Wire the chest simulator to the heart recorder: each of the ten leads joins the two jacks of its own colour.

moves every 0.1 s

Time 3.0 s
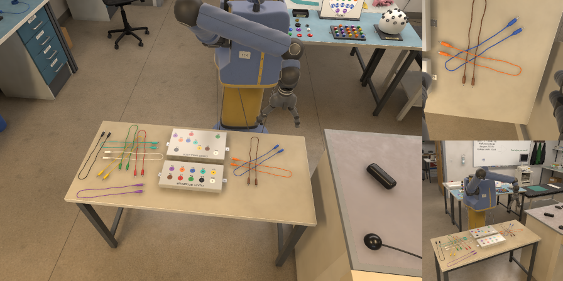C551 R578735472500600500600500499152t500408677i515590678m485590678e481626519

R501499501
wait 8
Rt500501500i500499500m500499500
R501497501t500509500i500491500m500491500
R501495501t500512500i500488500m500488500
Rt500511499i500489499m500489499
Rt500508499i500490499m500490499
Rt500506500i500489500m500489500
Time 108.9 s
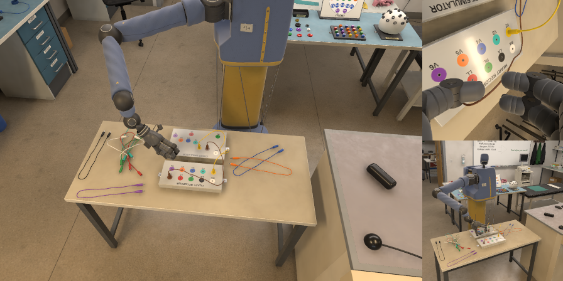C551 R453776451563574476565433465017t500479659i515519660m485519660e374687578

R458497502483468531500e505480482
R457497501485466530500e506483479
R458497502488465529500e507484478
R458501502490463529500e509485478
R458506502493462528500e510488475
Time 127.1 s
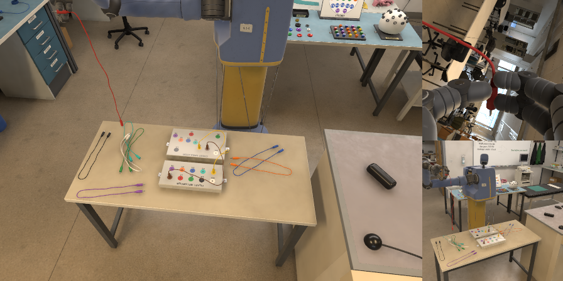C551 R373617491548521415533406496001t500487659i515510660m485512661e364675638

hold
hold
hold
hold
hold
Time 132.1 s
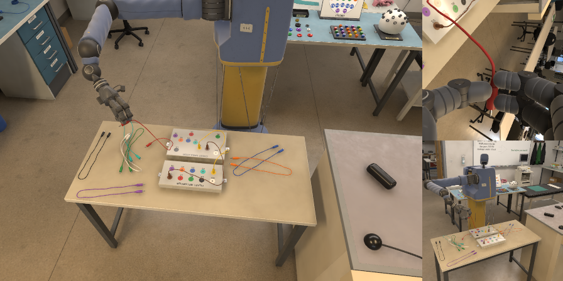C551 R413722453558556440541417462001t500488659i515510660m485512661e364671617

R521544459502500501500e507492450
R522544462503500499500e508494449
R528538476511502487500e508499455
R535534492522503474500
R536529500526502470500
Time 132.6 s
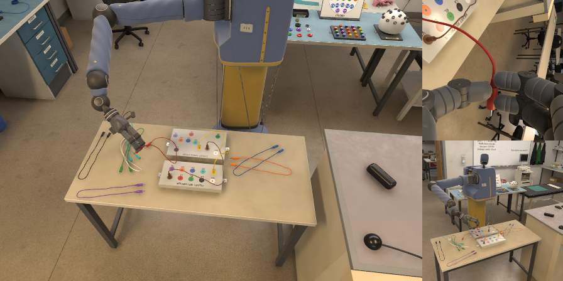C551 R427744438568555451525420446001t500488659i515510660m485512661e368669592

R536528501526501472500e512513460
R534527501525501475500e511517462
R532525501523500478500e512522465
R530524501522499480500
R528525502521498481500
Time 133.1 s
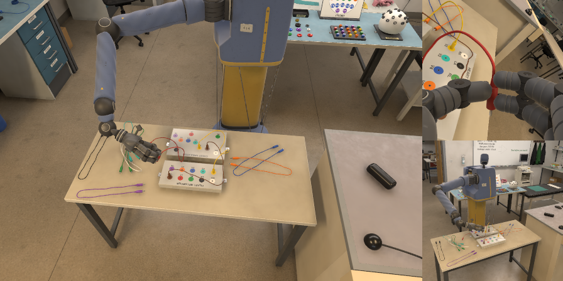C551 R443758438587540470496445417001t500488659i515510660m485512661e375678574

R527526502521498483500
R527527502520498484500
R527528501519498484500
R526538501517498486500
R524546501514498489500
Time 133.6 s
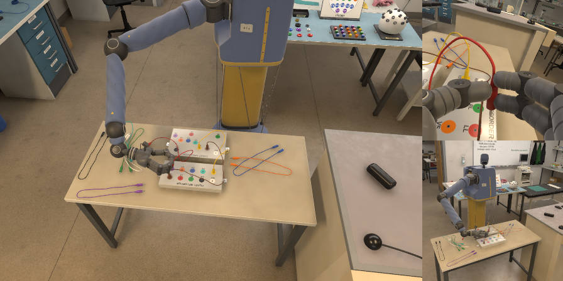C551 R457772439597520486489482402001t500488659i515510660m485512661e383699562

R517544501508499494500
R507535502
R501518502
hold
hold
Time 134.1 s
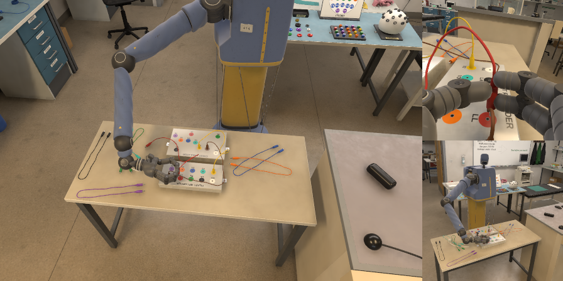C551 R462790439598514489490493401001t500488659i515510660m485512661e389711557

hold
hold
hold
R500499500
R499498501
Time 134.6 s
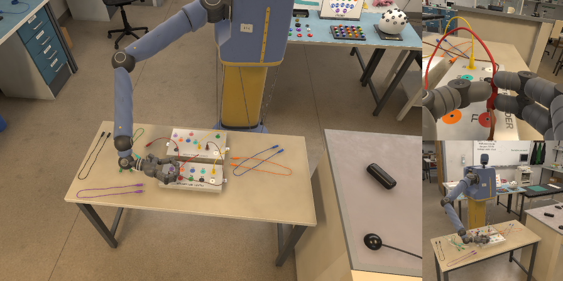C551 R462790439598514489490493401001t500488659i515510660m485512661e389711557

hold
R500498501
hold
hold
hold
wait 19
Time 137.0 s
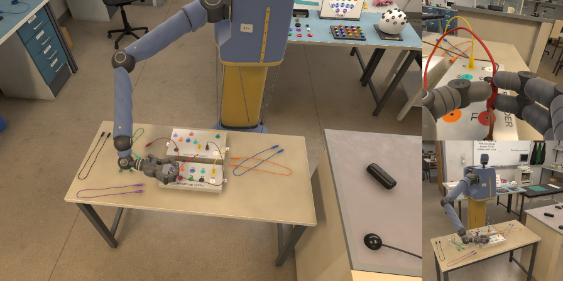C551 R461790439598514489490493401001t500488659i515510660m485512661e389711557

R505504501503500499500
R509509501506501499500
R509509501
R506504500501500500500
R505503500
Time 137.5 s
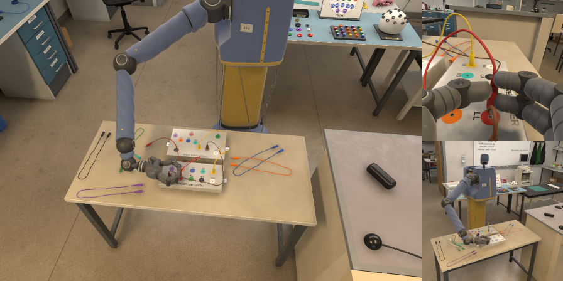C551 R464794439598514489489499401001t500488659i515510660m485512661e391713556

R504503500
R502503501
R500503501
hold
hold
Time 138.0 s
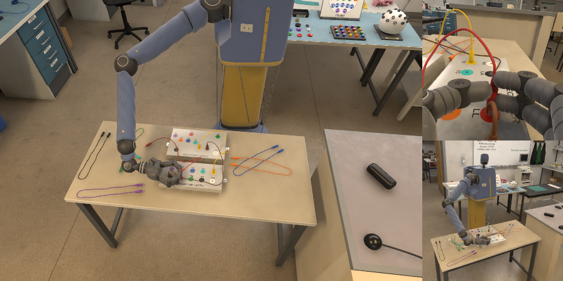C551 R465796439598514489489498401001t500488659i515510661m485512661e392715555

hold
R501499502
R499500502
R496501502
R494502502
R493503502t500525481m500477486
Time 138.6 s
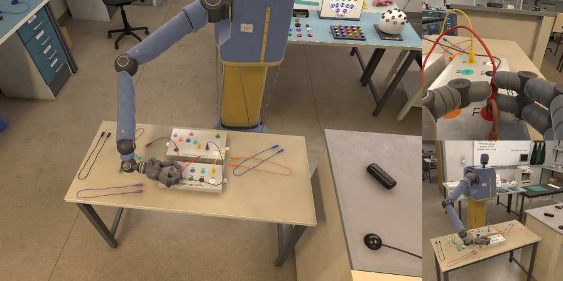C551 R464796439599513489489498401001t500487660i515510660m485512661e392715555

R495505502
R496506502
R496507502i500480487m500476485
R497508501
R498507501
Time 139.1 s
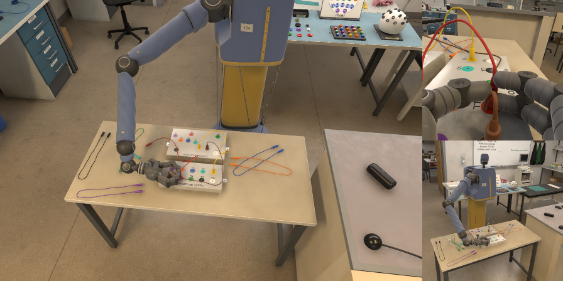C551 R463798439599513489489498401001t500487660i515510661m485512663e393716554

R499505502
hold
hold
R499504502
hold
hold
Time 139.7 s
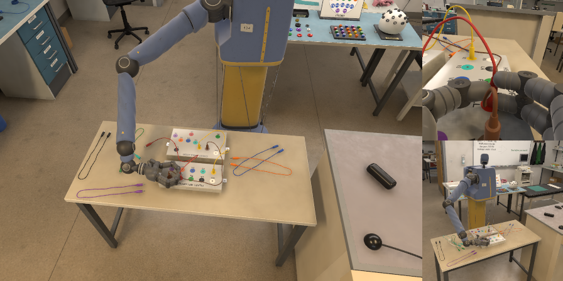C551 R463798439599513489489498401001t500487661i515510661m485512663e393717554

R500500501m500477484
R500497501t500516487i500488492m500486489
R500496501t500502495i500501497m500499495
Rt500493499i500508499m500506497
Rt500492499i500509500m500507498
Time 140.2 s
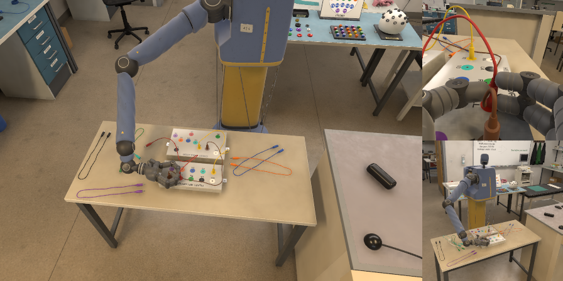C551 R463798439599513489489499401005t500485658i515512659m485513660e393716555

R500496501t500492500i500508502m500507500
R498496501t500497500i500503501m500503501
R494495502
R491490502t500501500
R491483502
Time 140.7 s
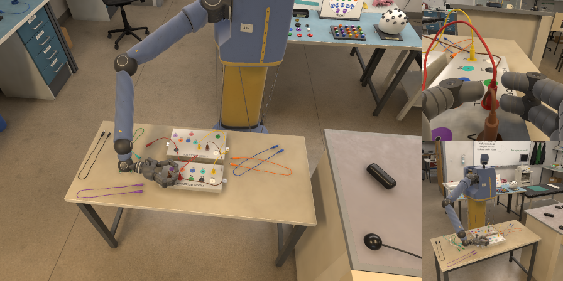C551 R459795439598514489489499401018t500479659i515519660m485519660e391714555

R494470503
R496460504500500501500
R492460512497499507500
R486468522495499513500
R482473526493499517500e478454521
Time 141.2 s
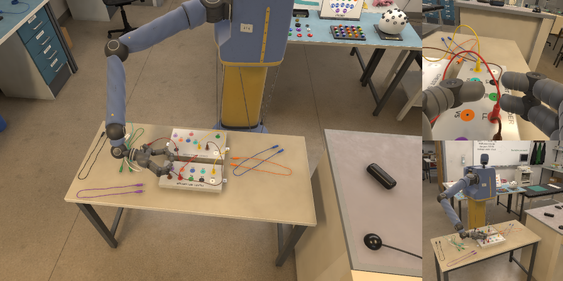C551 R454779445596525488490492401017t500479659i515519660m485519660e382698563

R482482528492497520500e483460519
R482491528492495524500e488467516
R482495529492495525500e488474519
R479496533491493529500e489478524
R475495541490489535500e489477526
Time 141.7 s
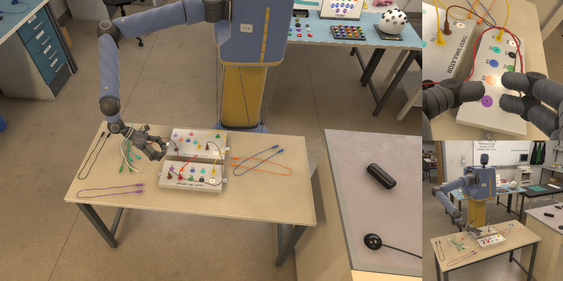C551 R443776461577563487505474404017t500480659i515519660m485519660e373682578

R472494546491486540500e490476524
R471495548492484542500
R472499547494483542500
R472505547497482543500
R472514546500483540500
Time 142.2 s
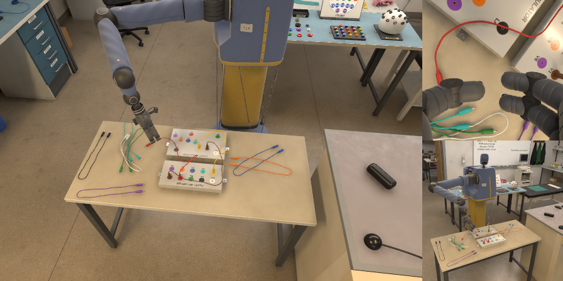C551 R427777483525596490546479414017t500480659i515519660m485519660e369673591

R472525544501485535500
R475536539502489525500e500503498
R480543532502494513500e499505504
R486543521e499507505
R494539511
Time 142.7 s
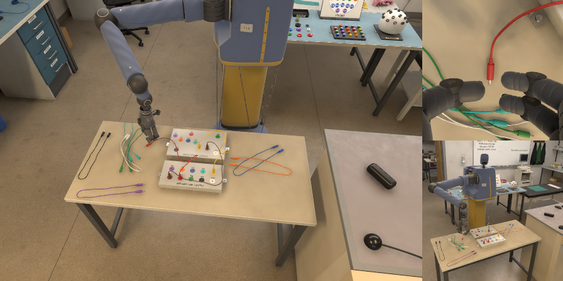C551 R413798501491599492563500422017t500480659i515519660m485519660e368675594

R499526504
R501511501
hold
hold
R501498501
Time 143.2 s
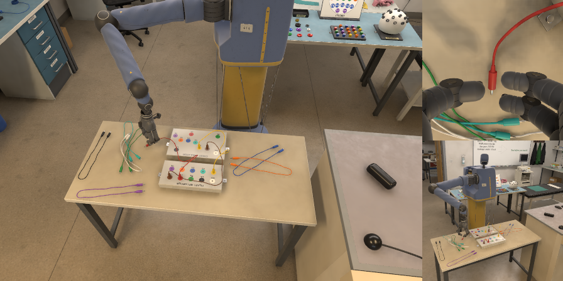C551 R413803502491599492563500422017t500480659i515519660m485519660e368676593

hold
R501504500
R501513501500499500500
R500518501
R500517501
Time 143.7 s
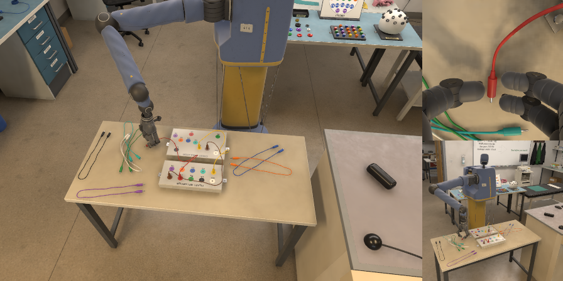C551 R413808501491599493564500423017t500480659i515519660m485519660e369678591

R501513501
R501509501
R501505502
hold
hold
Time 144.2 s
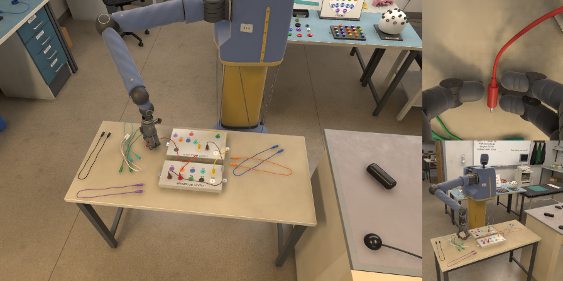C551 R413813502491599493564500423017t500480659i515518659m485519660e369679590

hold
R502499500t500505500i500496501m500495500
hold
R502499500i500496501m500494500
Rt500504500i500496501m500494500
Ri500496501m500494500
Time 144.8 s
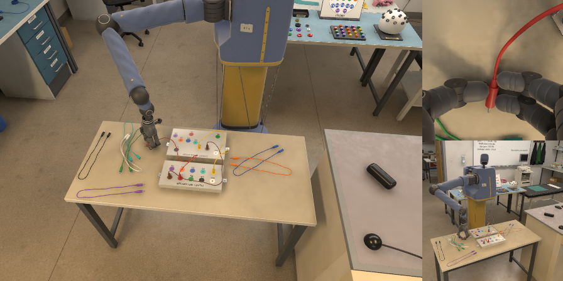C551 R413813501491599492564500423007t500484659i515513659m485513661e369679589

Rt500498500i500496501m500500499
R501497501t500503498i500498499m500496497
R501495501i500498499
R501490501m500496499
R501485501t500504498m500496499
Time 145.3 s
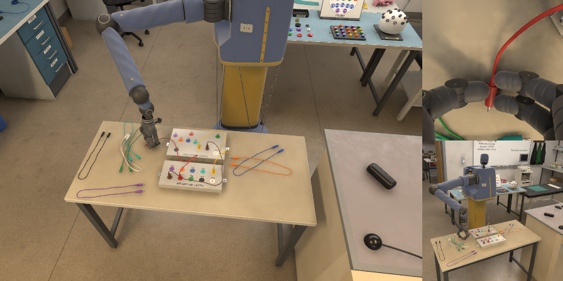C551 R413812501491599492564500423004t500485659i515511659m485512660e369679590

R501480501
R501477501t500505498i500498499m500495498
R501483500
Rt500506497i500497498m500494497
hold
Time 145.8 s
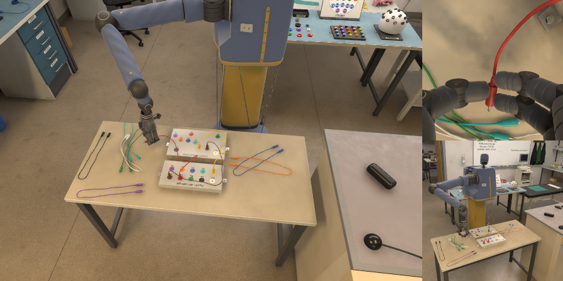C551 R413804501491599492564500423004t500485659i515511660m485512661e368677592

Rt500507496i500496498m500492496
R501496501
R502483502e499494503
R505468502t500508495i500495497m500491495
R515456503
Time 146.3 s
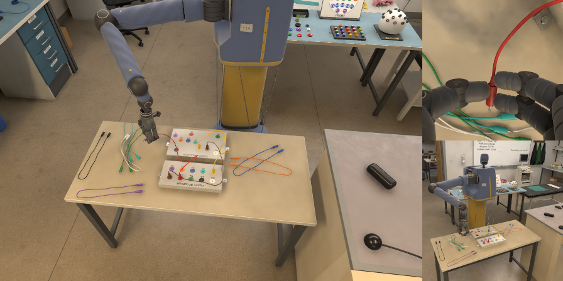C551 R414798501491599492564500423004t500485659i515511660m485512661e368675594

R526452506501500498500
R534453507503503489500t500510495i500494497m500489495
R539459508506506478500
R540469509510508468500
R540478508512509462500t500510494i500492496m500488493
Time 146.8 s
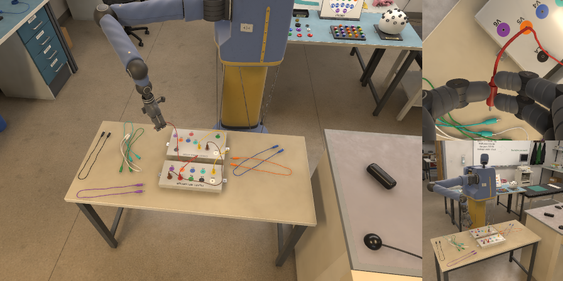C551 R432777506518598499557489418003t500486659i515511660m485512662e367672599

R540488507514510459500t500511493i500492495m500487492
R540495507515510458500
R540499507516509459500e501508497
R540502508517507460500t500512492i500491494m500486491
R536503508515505465500
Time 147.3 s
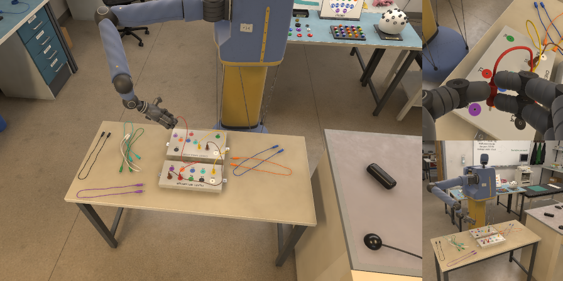C551 R452773509573567514533483407003t500486659i515511660m485512662e367676600

R530506508514504470500
R528508507513504473500t500513491i500490494m500485491e505518484
R526518507510503478500e505521481
R524530507508502483500t500514491i500489494m500484490e507527478
R518535506506501489500
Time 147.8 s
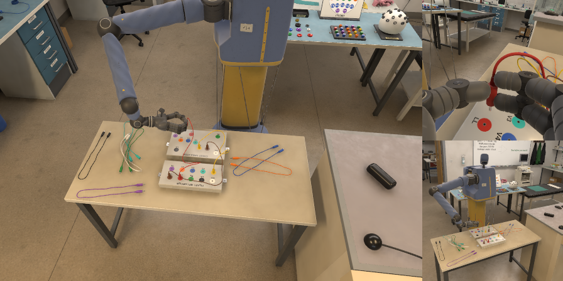C551 R469780513596519520522493403003t500486659i515511660m485512662e370686590

R508534503t500515490i500488493m500483489
R502524502500501498500
hold
R501501502t500516489i500487492m500482488
hold
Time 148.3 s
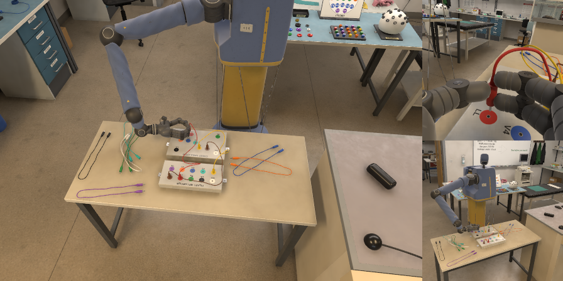C551 R471790514597513520521494402003t500486659i515511660m485512662e372692586

Rt500517488
R501499500
R502504500501500501500t500518488i500486491m500481487
R503509500503501501500
R504509501503501501500
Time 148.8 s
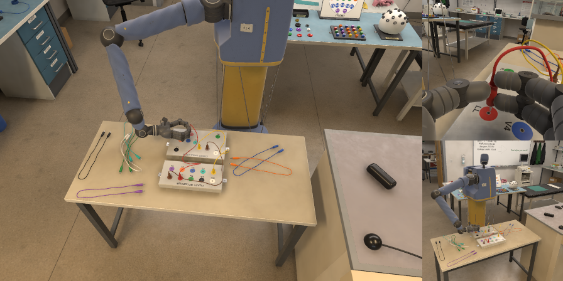C551 R471793513597514520520497402003t500486659i515511660m485512662e372693585

R504506502t500519486i500485490m500480486
R505503501
R505503501500500500500
R503503501t500520486i500484490m500479486
R500503501
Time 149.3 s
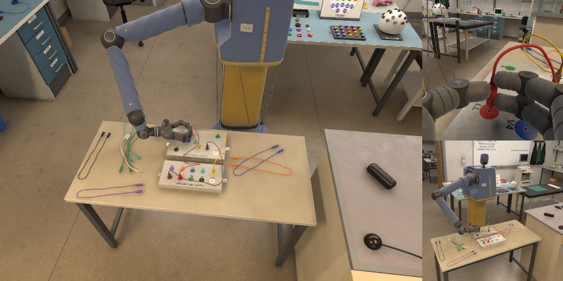C551 R473795513597514520520498402003t500486659i515511660m485512662e373695584

R500503501t500521485i500483489m500478485
hold
Rt500522484m500477484
hold
R500501500t500523483i500482488
R500502500
R499505500
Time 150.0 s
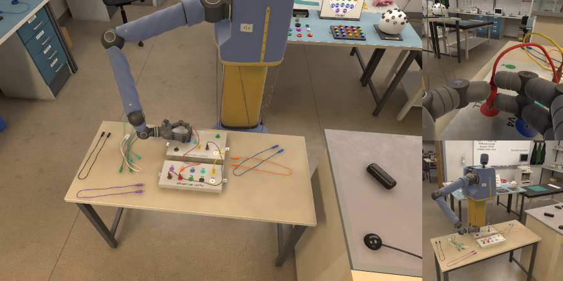C551 R473796514597514520520498402003t500486659i515511660m485512662e373696583

R499506500
R499506500
R499507500
R500508500
R501506500
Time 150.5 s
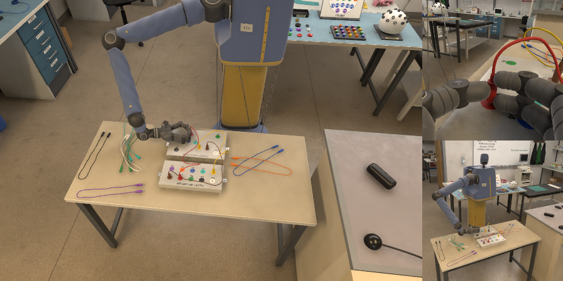C551 R472799513597513520520498402003t500486660i515511660m485512661e374697582

Rt500524481m500478486
hold
hold
hold
hold
hold
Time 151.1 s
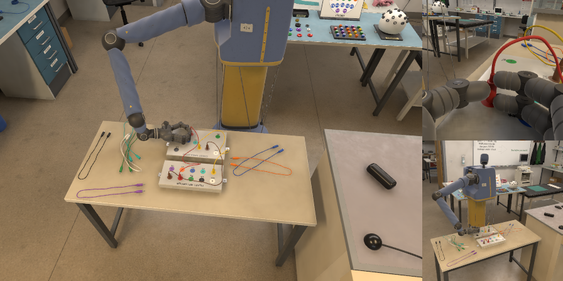C551 R472799513597514520520498402003t500486660i515510660m485512661e374697582

hold
R502503500
R503505500
hold
hold
R501502501t500519486i500486491m500484491
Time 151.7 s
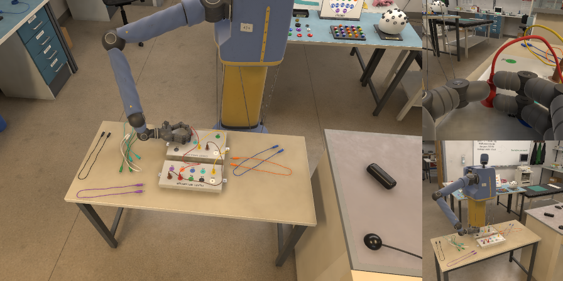C551 R472800513597514519520497402003t500485660i515510660m485511660e374697582

R500498501t500507496i500495497m500494497
Rt500499500i500501500m500501500
R500498501t500498500i500502500m500502500
Rt500496500i500504500m500504500
Rt500495500i500505500m500505500
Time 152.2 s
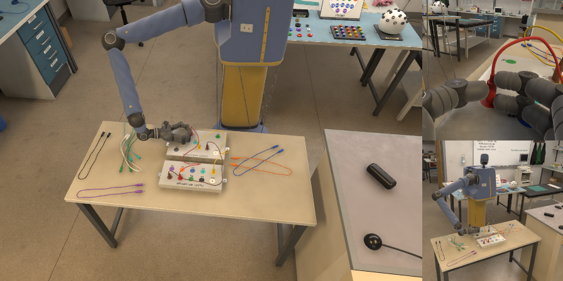C551 R472799513597514520520498402006t500483660i515511660m485512660e374697582

R498497500t500495499i500507500m500509500
R494495499m500509500
R491490499t500499499
R491483499t500501499m500501500
R493470499m500498500
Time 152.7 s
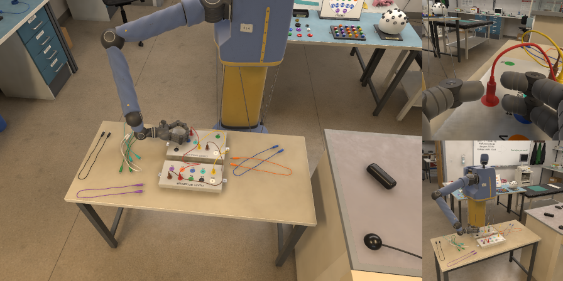C551 R468796513597514520520498402019t500479659i515518660m485522660e373695584

R494458498498499501500m500497500
R483455493488498505500
R471460487476496509500e493475512
R467472484469492512500e498483506
R470485486467490513500
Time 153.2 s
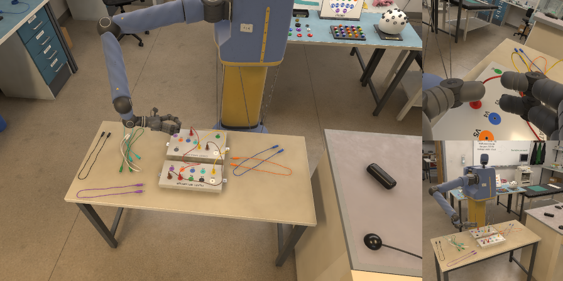C551 R457777508594530518526472408017t500480659i515518660m485519660e369683592

R470493486465487514500
R468495485463484516500
R467495484463480518500
R467496485464477520500
R467497484466475521500
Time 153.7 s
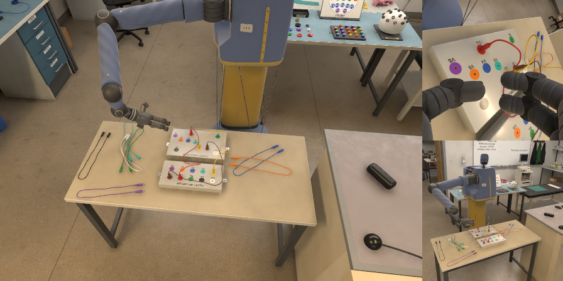C551 R441776500578561513557438447016t500480659i515518660m485519660e368676595

R466497484467472521500
R466497484470470522500
R467497484473469523500
R467500484476467524500e503492493
R467505484478465524500e501492493
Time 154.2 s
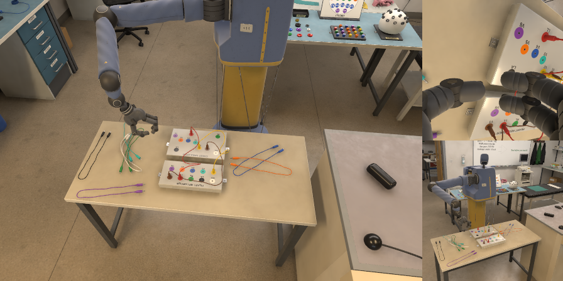C551 R420776490541591501588460526016t500480659i515518660m485519660e368671594

R466513484482465524500e503496489
R464523483485466525500e503499487
R464533483489473520500
R468543485495486512500
R476546490498495505500
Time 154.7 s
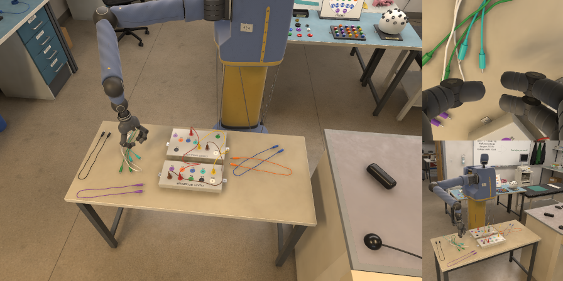C551 R401790481511599493569498572016t500480659i515518660m485519660e369671588

R489541495
R497528500
R501513501
hold
hold
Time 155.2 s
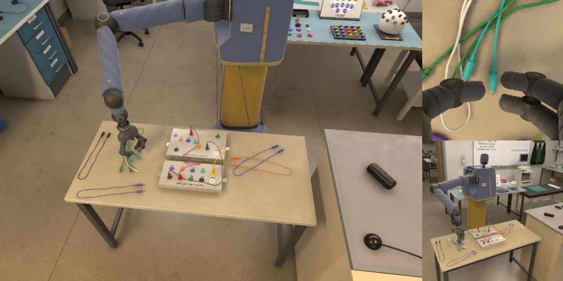C551 R398803480509599492568500573016t500480659i515518660m485519660e370674585

hold
hold
R502506500505498505500
R503514500508497509500e513501460
R503516499506497508500e512500466
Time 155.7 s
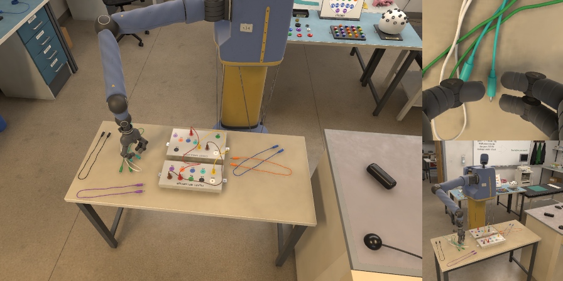C551 R398808480502600499566500575016t500480659i515518660m485519660e373675577

R501513500503499504500e507504482
R501508502e504504492
R501505503
R504501505
R509500509
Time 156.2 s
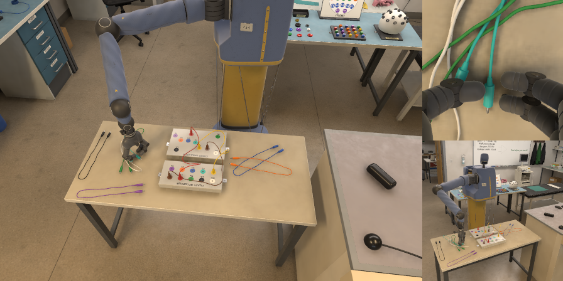C551 R399812481500600501566499575016t500480659i515518660m485519660e375675574

R511497510
R510498511499500499500
R505500507495500495500
R500501503492500491500
R498502502494500492500
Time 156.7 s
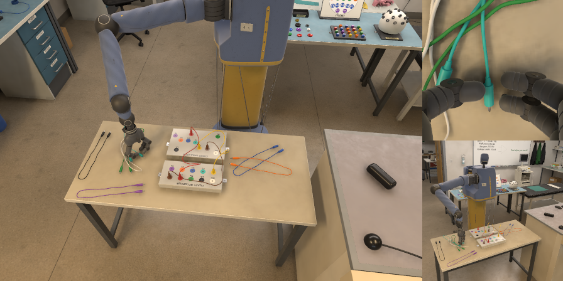C551 R402812484506600495566500575016t500480659i515518660m485519660e371676582

R499503501
hold
R501499500499500500500
R501499501
hold
